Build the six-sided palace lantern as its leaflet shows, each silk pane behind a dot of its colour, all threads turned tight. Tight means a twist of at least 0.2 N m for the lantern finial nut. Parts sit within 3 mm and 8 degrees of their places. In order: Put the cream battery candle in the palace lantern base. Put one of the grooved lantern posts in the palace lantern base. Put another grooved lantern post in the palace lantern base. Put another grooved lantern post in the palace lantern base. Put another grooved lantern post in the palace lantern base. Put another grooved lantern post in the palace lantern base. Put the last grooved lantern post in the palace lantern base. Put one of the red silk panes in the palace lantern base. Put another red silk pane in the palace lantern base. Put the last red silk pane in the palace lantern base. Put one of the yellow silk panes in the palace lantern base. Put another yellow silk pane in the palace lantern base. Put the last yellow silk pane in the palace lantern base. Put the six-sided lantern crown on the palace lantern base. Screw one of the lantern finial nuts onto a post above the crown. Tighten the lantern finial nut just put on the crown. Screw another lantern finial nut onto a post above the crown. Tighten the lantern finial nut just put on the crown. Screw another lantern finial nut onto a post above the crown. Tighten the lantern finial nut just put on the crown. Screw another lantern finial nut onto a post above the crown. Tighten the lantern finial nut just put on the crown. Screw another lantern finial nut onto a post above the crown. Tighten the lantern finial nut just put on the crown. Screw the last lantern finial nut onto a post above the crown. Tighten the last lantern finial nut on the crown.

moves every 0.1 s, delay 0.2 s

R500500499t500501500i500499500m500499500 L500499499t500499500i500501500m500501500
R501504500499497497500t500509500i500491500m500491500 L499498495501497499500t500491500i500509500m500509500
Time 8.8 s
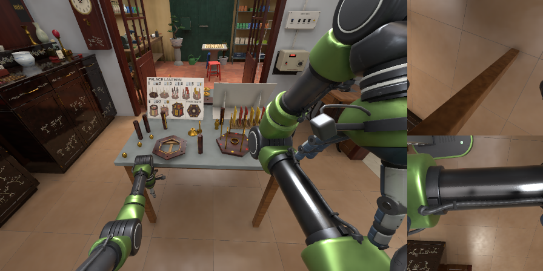C539 R553556286500600500489500599126t500425646i512574647m488574647e549578338 L426705393494588547510548413126t500575645i512426647m488426647e437639296 E494538

R502511502497493492500t500512500i500488500m500488500 L497497487502492497500t500488500i500512500m500512500
R503522505495487486500t500511499i500489499m500489499 L494495475503484494500t500489500i500511500m500511500
R503532509493482479500t500510499i500490499m500490499 L490492462504477491500t500489500i500511500m500511500
R503542516492475472500t500511500i500489500m500489500 L487487452505467488500t500489500i500511500m500511500
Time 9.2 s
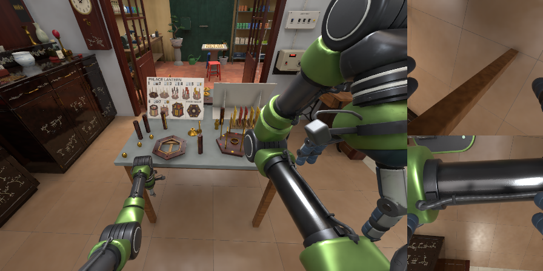C539 R554559287508600497482504598108t500437646i512562647m488562647e541584337 L425704389493587548519549415109t500564646i512438647m488438647e436643291 E494538

R504551522492468465500t500512500i500488500m500488500 L484482446506458485500t500489500i500511500m500511500
R504557527492464463500t500512500i500488500m500488500 L483477447506452482500t500489500i500511500m500511500
R504559529492463463500t500512500i500488500m500488500 L482473454503450481500t500489500i500511500m500511500
R505559530492463464500t500512500i500488500m500488500 L482470461501450481500t500489500i500511500m500511500
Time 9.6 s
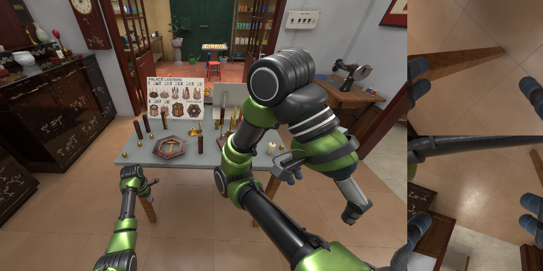C539 R556573293540591495459523588084t500449645i512550647m488550647e524605327 L421699375486586550555548432086t500552646i512449647m488449647e436653277 E494538

R505560531491463466500t500512500i500488500m500488500 L482469467498452482500t500489500i500511500m500511500
R505561531490462467500t500503500i500498500m500498500 L482469469496453482500t500489500i500511500m500511500
R504560529490461468500t500513498i500490499m500490499 L482468471495453481500t500493499i500506499m500506499
R504560528489460469500t500502500i500499500m500499500 L482468471495452481500t500498500i500502500m500502500
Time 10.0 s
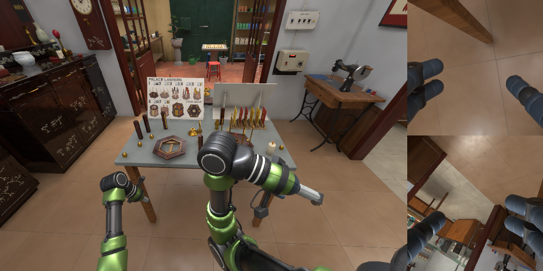C539 R558596306576563515441557557055t500463646i512536647m488536647e524651283 L414688360478590537594530484055t500537646i512464647m488464647e435659263 E494538

R503560526489459470500t500513497i500489498m500489498 L482469473495455481500t500494498i500505499m500505499
R502561524488457471500t500500501i500500501m500499500 L484472475495459483500t500484496i500512498m500512498
R500562521487455471500t500498501i500500501 L486477479495466486500t500494499i500504499m500504499
R498561518486453471500 L490481484496473489500t500505502i500498501m500498501
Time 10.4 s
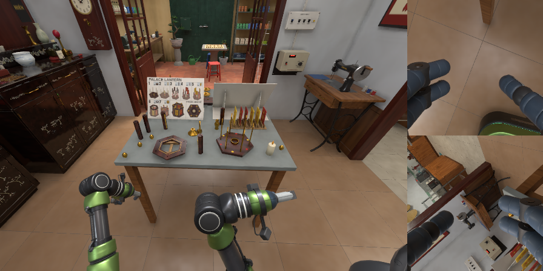C538 R559616317580537548450584520039t500473644i512529646m488528646e553664246 L407678350483596521593508536039t500527644i512471646m488471646e432659261 E494538

R495561514485452472500 L493487489497482492500
R492559511483452473500 L496493494499490496500
R489557507482456475500 Lt500502500
R486552504481460478500 L500499499i500499500m500499500
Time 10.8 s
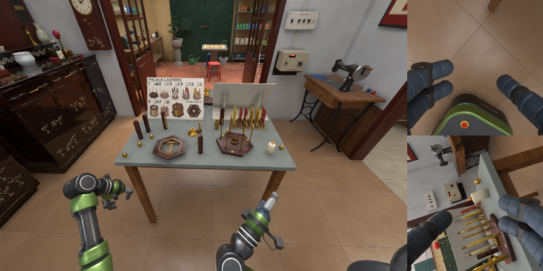C538 R557634323558525578477596487046t500468646i512531647m488531646e578659223 L404673346490599514581501558044t500531646i512470647m488470647e430659261 E494538

R483548501481466481500
R482544500480469483500
R480542499478472484500
R479541498475474484500
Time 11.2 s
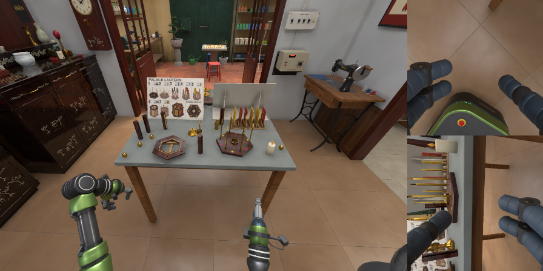C538 R550653326523534591517591462046t500468646i512531647m488531646e584643194 L404673346490599513580500559046t500532646i512469647m488469647e430659261 E494538

R478533498477478487500
R484524498482484490500
R489517499486490494500e483506503
R492513500488493495500
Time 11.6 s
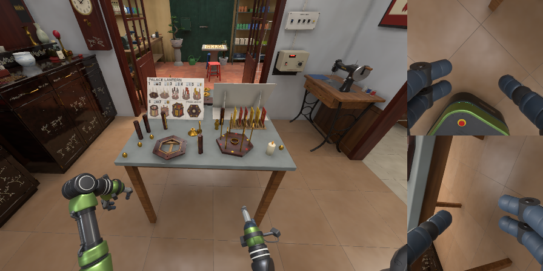C538 R544665325507553584541576449046t500468646i512531647m488531646e572642187 L404673346490599513580500559046t500532646i512469647m488469647e430659261 E494538

R493512500488494495500
R493512500488494496500
R489513499486493495500
R482518498479490494500
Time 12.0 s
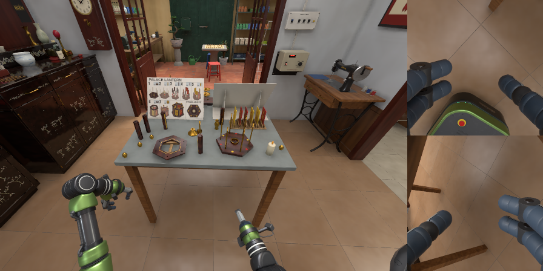C538 R541671325503566575552563442046t500468646i512531647m488531646e567644188 L404673346490599513580500559046t500532646i512469647m488469647e430659261 E494538

R476524497471489492500
R472528495465491491500
R472527492464494491500
R474524490466498491500
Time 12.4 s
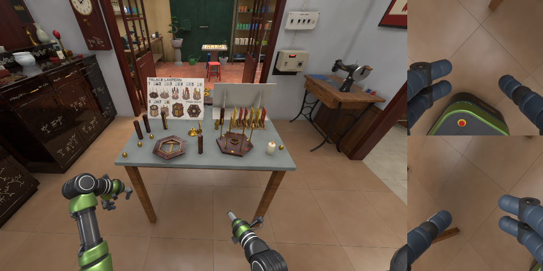C538 R534678324501582557562544435046t500468646i512531647m488531646e567649196 L404673346490599514580500559046t500532646i512469647m488469647e430659261 E494538

R477518490470501492500
R481512491477502494500
R486506493484502495500
R492503495491501497500
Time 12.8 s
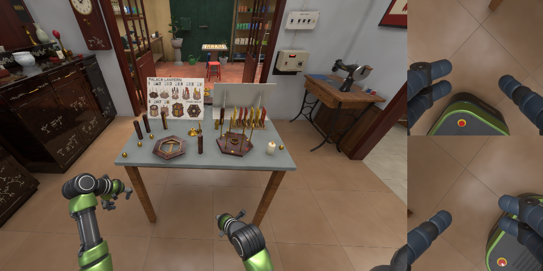C538 R525687320511598519567507426046t500468646i512531647m488531646e565661222 L404673346490599513580500559046t500532646i512469647m488469647e430659260 E494538

hold
hold
hold
hold
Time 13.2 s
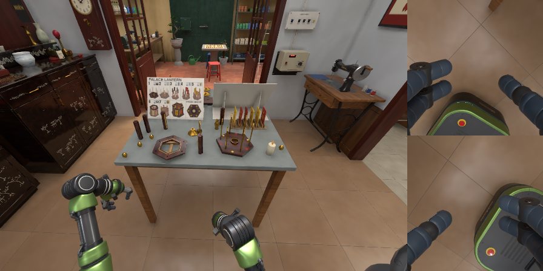C538 R523688318514598511566499425046t500468646i512531647m488531646e564662227 L404673346490599513580500559046t500532646i512469647m488469647e430659260 E494538

hold
hold
L500499499
R501499499
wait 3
L501498499
R500497500 L501496499
R500494500e499494501 L501493499e500494500
R500489500e499489500 L500489499e500489500
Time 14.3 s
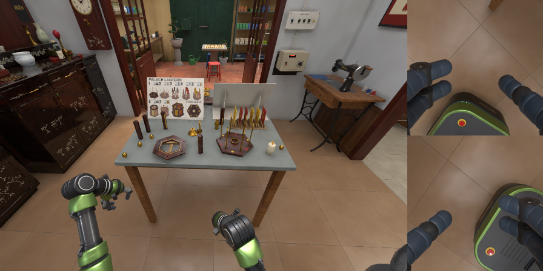C538 R523688318514598511566499425046t500468646i512531647m488531646e564662227 L404672346490599513580500559046t500532646i512469647m488469647e430659260 E494538

R500486499e500484499 L500485499e500484500
R501482499e500481499 L500482499e500482500
R501478499e500478500 L501478499e500478500
R500474499e499476501 L501474499e500475501
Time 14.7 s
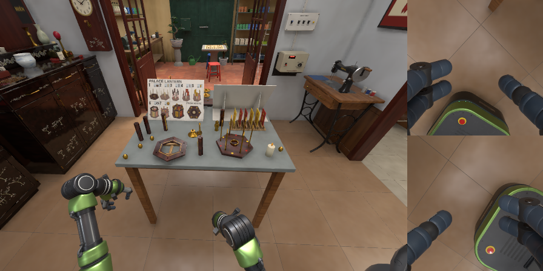C538 R523688318514598511566499425046t500468646i512531647m488531646e564662227 L404672346490599513580500559046t500532646i512469647m488469647e430659260 E494538

R500471499e499475502 L500471499e499474502
R500469499e498475502 L500469499e499474503
R501470499e499475502 L500470500e499474503
R501473499e499475501 L501472500e499474502
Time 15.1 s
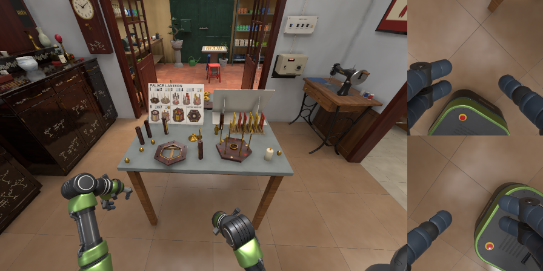C538 R523687318513598511566499425046t500468646i512531647m488531646e563663227 L404672345490599513580500559046t500532646i512469647m488469647e430660261 E494538

R500474499e499475501 L501473499e500474501
R500474499e499475501 L501473499e500474501
R500475499e499475500 L500475499e500474500
R501475499e499475500 L500475499e500474500
